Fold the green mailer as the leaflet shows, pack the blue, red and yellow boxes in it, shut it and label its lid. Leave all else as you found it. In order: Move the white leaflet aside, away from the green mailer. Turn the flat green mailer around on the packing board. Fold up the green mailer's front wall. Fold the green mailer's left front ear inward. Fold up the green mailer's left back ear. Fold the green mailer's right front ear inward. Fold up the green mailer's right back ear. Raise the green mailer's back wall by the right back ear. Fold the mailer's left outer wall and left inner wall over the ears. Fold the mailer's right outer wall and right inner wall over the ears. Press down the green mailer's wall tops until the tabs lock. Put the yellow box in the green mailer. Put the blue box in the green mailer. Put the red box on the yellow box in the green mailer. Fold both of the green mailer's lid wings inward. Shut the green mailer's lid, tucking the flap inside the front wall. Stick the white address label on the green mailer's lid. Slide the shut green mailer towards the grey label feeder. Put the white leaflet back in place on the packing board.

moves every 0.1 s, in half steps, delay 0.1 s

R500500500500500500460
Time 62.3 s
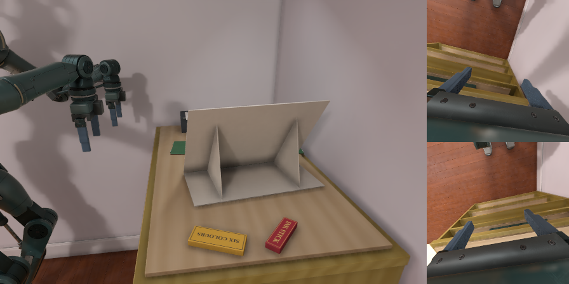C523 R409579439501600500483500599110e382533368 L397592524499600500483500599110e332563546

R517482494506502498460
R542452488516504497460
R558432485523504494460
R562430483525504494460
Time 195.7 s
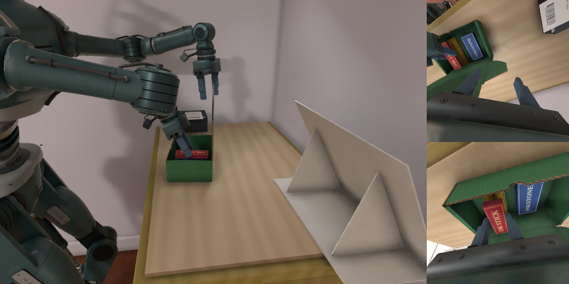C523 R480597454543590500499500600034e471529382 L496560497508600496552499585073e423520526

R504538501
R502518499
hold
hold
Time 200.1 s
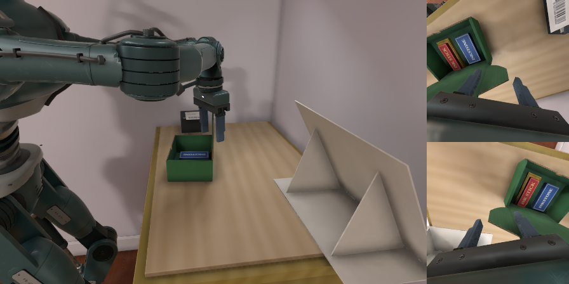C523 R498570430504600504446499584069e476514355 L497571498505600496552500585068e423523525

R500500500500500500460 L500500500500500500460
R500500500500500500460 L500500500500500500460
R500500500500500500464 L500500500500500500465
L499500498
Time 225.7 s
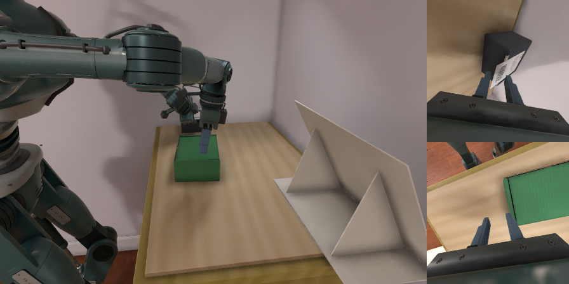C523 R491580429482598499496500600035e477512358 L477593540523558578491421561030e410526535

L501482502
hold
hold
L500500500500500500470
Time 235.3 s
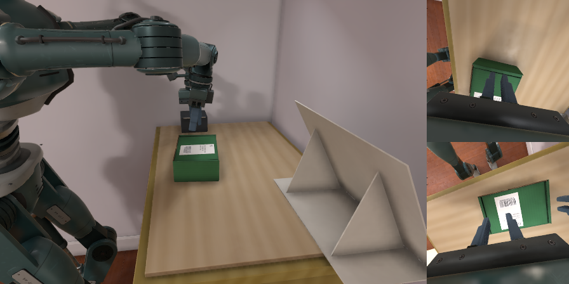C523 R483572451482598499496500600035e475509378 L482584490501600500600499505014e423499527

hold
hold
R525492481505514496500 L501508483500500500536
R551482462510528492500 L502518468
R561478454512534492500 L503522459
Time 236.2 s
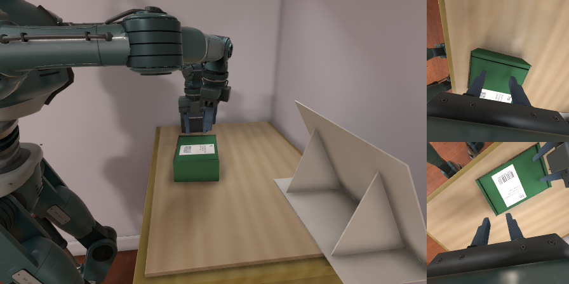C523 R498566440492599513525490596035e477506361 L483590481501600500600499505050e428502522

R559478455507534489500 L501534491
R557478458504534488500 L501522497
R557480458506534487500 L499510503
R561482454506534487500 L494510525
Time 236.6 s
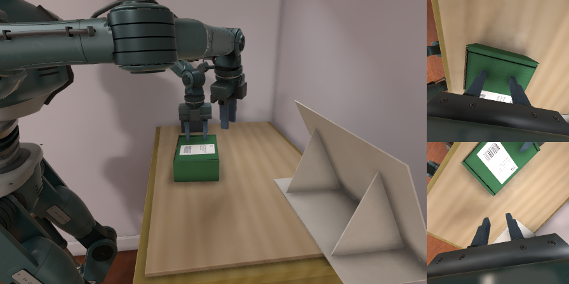C523 R511562430505598519548481586035e476503351 L483595478501600500600499505050e430506520

R561480456504534488500 L489510550
R560480459502534487500 L486510566
R560480459502534487500 L484508566
R561480454502534487500 L484508566e475498525
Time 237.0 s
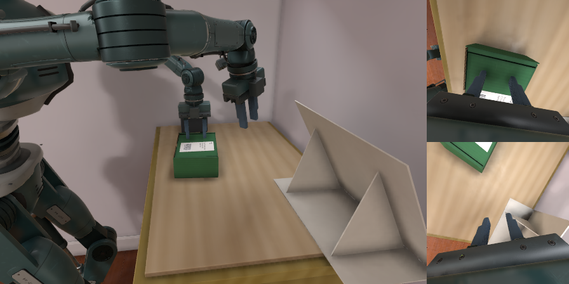C523 R524557420520596519566473570035e475501344 L482595485502600499600498504050e426506524

R559480457499534485500 L486508566
R559480457499534485500 L485508568
R560478459499534485500 L487508561
R559480455497534486500 L490508539
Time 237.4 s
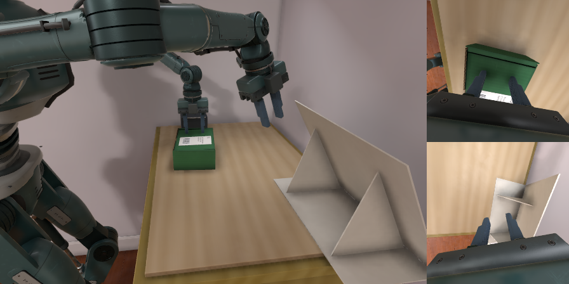C523 R537552410534593513579464550035e474500342 L480595499502600499600498504050e419506531

R559480457496534487500 L493502517
R559480457496534487500 L494474506
R559478457496532487500 L491440503
R559476455494534487500 L474426498e472458516
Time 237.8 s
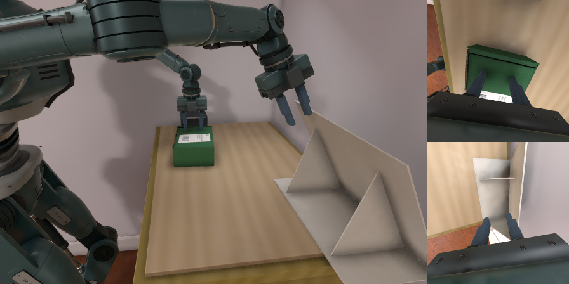C523 R552548399546589498586456527035e474498346 L478591504501600500600499505050e415503534

R554480459494532487500 L456432496e459458522
R532490477495518491500 L446440497e451466525
L446448497
L465468497
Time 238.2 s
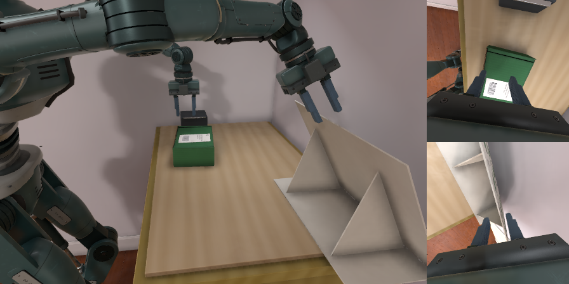C523 R561544392551585487586450513035e475498351 L470578503501600500600499505050e408496538

R500498500500500500500
hold
hold
hold
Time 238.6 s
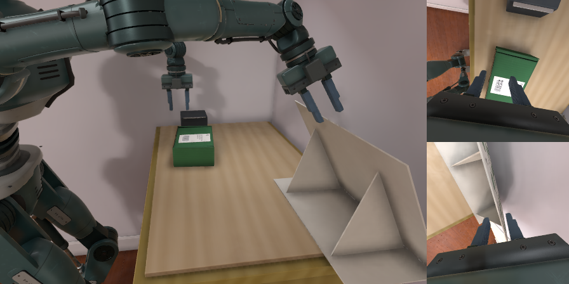C523 R562544392551585486586450513035e475498351 L466573503501600500600499505050e404495539

R512514498
R526530496
R528536495
R523532494
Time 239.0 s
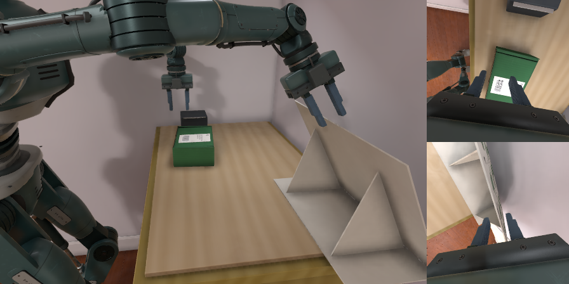C523 R564547392551585486586450513035e476500353 L466573503501600500600499505050e404495539

R521530495
R519528494
R511518496
R504506499
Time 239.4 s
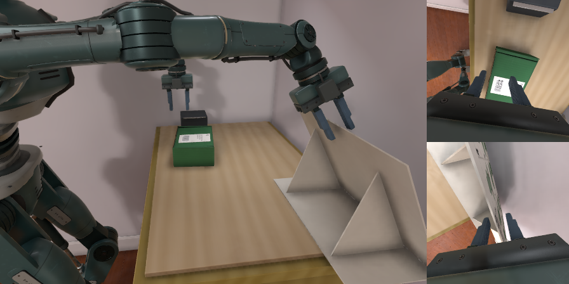C523 R569554390551585486586450513035e477504358 L466573503501600500600499505050e404495539

hold
hold
R500500500500500500465
hold
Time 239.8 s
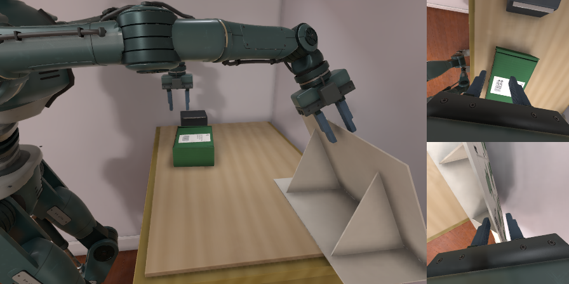C523 R569555390551585486586450513033e477505359 L466573503501600500600499505050e404495539

hold
hold
hold
hold
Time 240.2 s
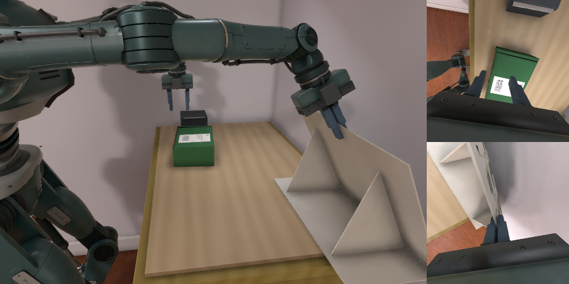C523 R569555390551585486586450513003e477505358 L466573503501600500600499505050e404495539

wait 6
R500498500
R500486500
R498474501
R496468501
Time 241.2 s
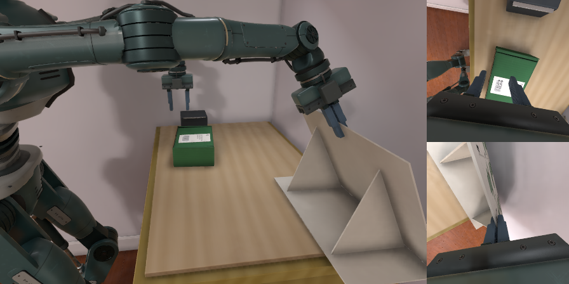C523 R569553390551585486586451513002e477504359 L466573503501600500600499505050e404495539

R496468501
R498468501
R496470501
R497482499
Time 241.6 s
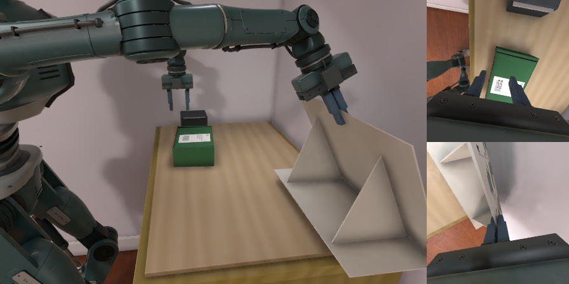C523 R569546390551585486586451513002e476501358 L466573503501600500600499505050e404495539

R500492500501500497500
hold
R500500500
hold
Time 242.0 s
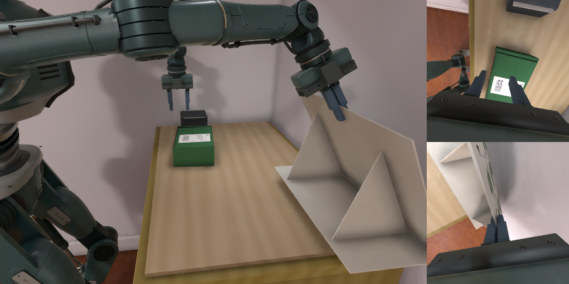C523 R568545390552585486586450513002e476500357 L466573503501600500600499505050e404495539

hold
R487500498500492500500
R472500499500484500500
R460498501500476500500e488486432
R451498504500468500500e484486427
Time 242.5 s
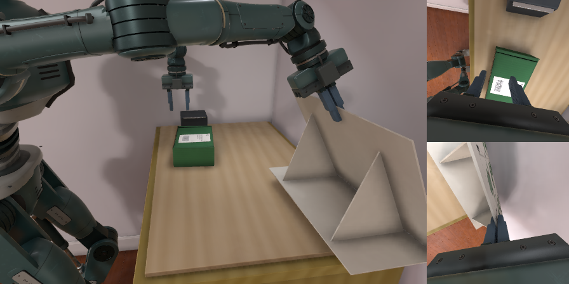C523 R565545390552585490585450518002e475499351 L466574503501600500600499505050e404495539

R446498510500464500500
R446500514500462500500
R451498518500462500500
R454500522500462500500
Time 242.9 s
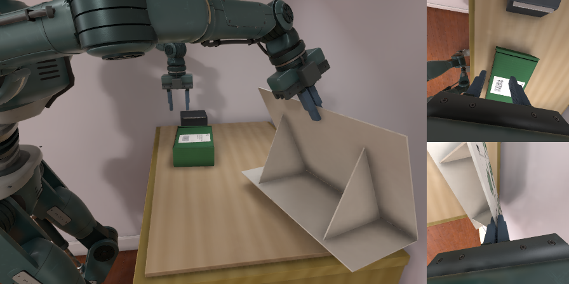C523 R554545392553585503577450540002e471497336 L466573503501600500600499505050e404495539

R460500524500464500500
R464500525502464499500
R467500528503462501500
R470498531500462500500
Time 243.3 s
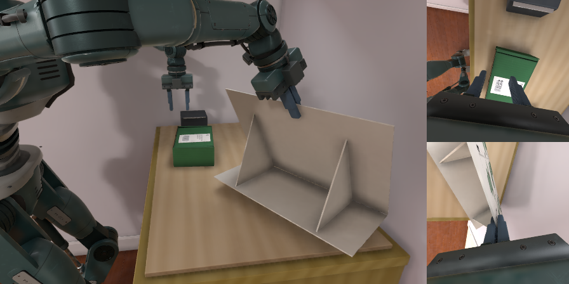C523 R544545398549585521560450562002e468499328 L466573503501600500600499505050e404495539

R473498534499464498500
R474498536500462500500
R479500537500462500500
R482500540502464499500
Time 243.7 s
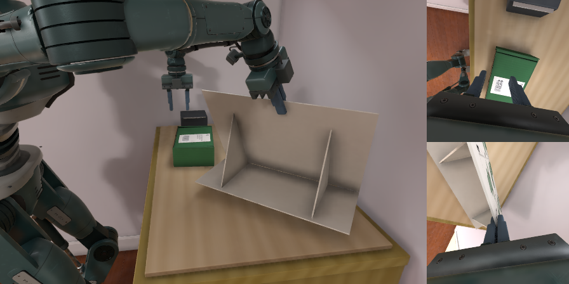C523 R539544404542585532542450576002e468500327 L466573503501600500600499505050e404495539

R485498543502464499500
R487498544500462500500
R490498546499462498500e515502533
R491498549501464497500e513502534
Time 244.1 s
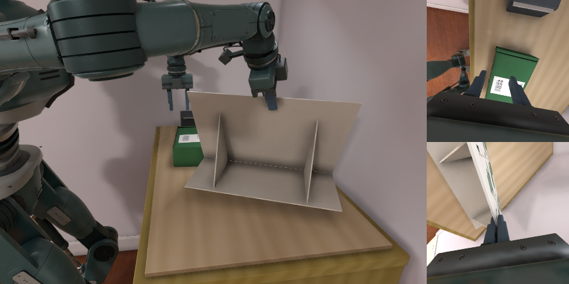C523 R535545414530585543519450585002e470502331 L466573503501600500600499505050e404495539

R494500551502464499500
R496500550500464500500
R497498547501466497500
R498498543501470497500
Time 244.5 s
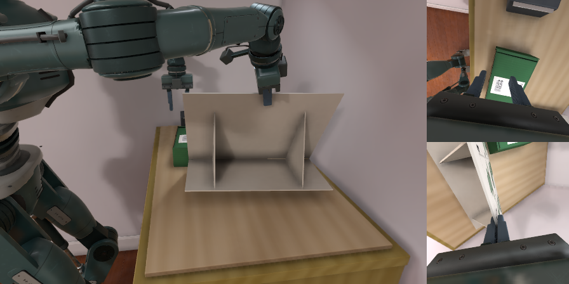C523 R533545426515585550491450586002e474504343 L466574503501600500600499505050e404495539

R499498534502478499500
R499504523500486500500
R501528510500492500500
R501550502
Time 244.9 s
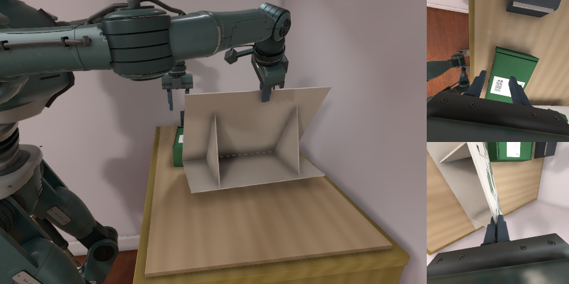C523 R533545432508585552478450584002e476505350 L466573503501600500600499505050e404495539

R501550497
R499532498
R498514501
hold
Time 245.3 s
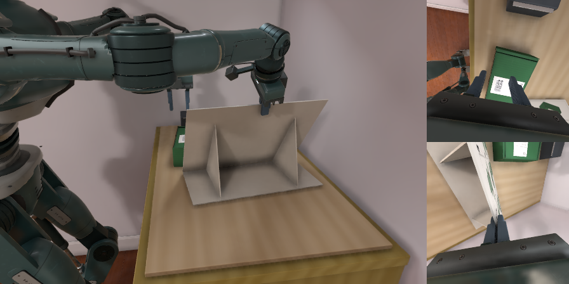C523 R533555433508585553477450584002e476510350 L466573503501600500600499505050e404495539

hold
hold
R502500499500500500540
R502500499500500500540
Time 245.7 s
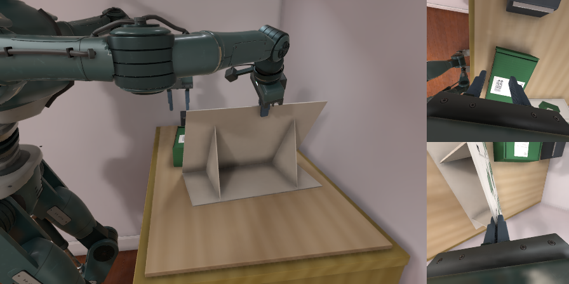C523 R533555433507585552477450584002e476510350 L466573503501600500600499505050e404495539

R500500500500500500540
R500500500500500500533
hold
hold
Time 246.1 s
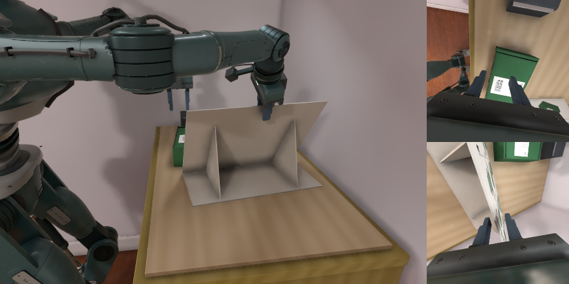C523 R533555433507585552477451584035e476510350 L466573503501600500600499505050e404495539

hold
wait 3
R498490494
R496472482
R495456472
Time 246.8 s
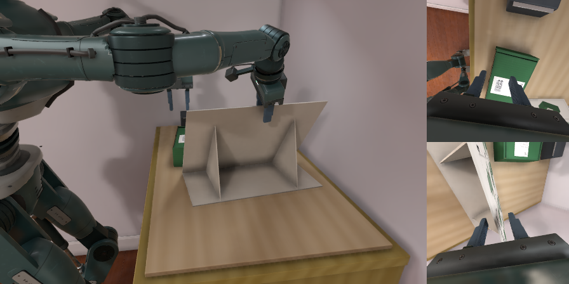C523 R533554432507585552477451584045e476510350 L466573503501600500600499505050e404495539

R494452470
R492452469
R484452465501500502500
R477452461
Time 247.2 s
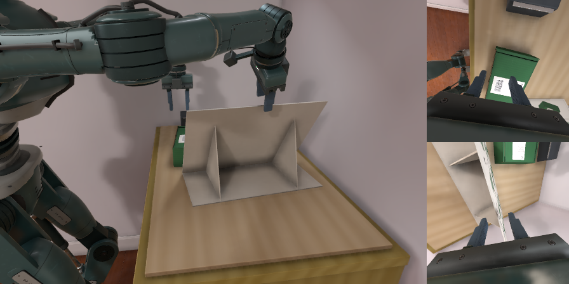C523 R532544426508585552477451584045e475505344 L466573503501600500600499505050e404495539

R471452459
R467450458e480474452
R467450458
R477462468
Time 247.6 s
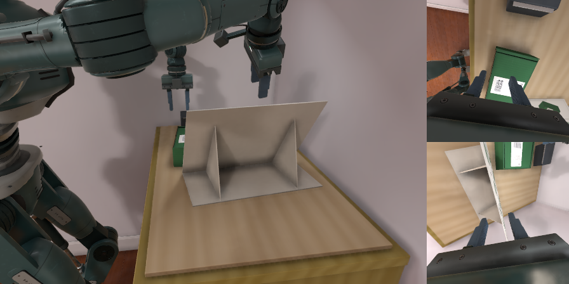C523 R526533417507585552478450584045e471501334 L466574503501600500600499505050e404495539

R489484485
hold
hold
hold
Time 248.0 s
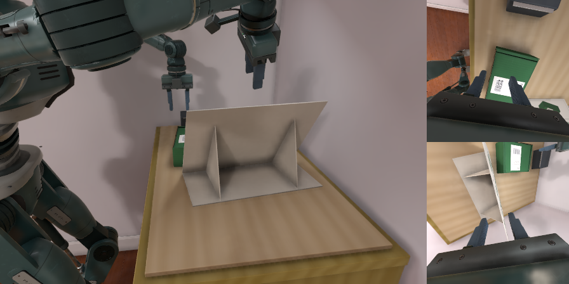C523 R523528413507585552478450584045e469499329 L466573503501600500600499505050e404495539

hold
hold
hold
hold
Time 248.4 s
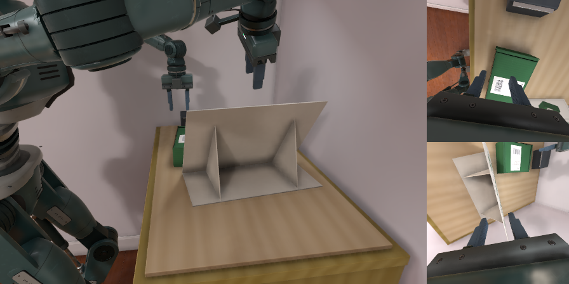C523 R523528413507585552478450584045e469499329 L466573503501600500600499505050e404495539

hold
hold
hold
hold
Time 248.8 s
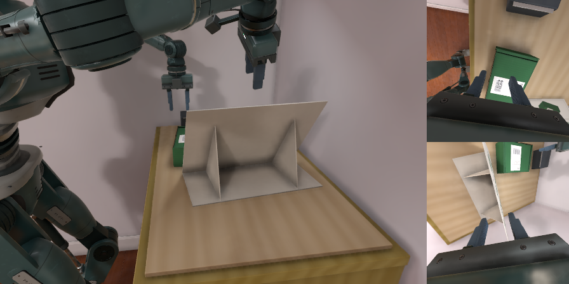C523 R523528413507585552478450584045e469499329 L466573503501600500600499505050e404495539

done
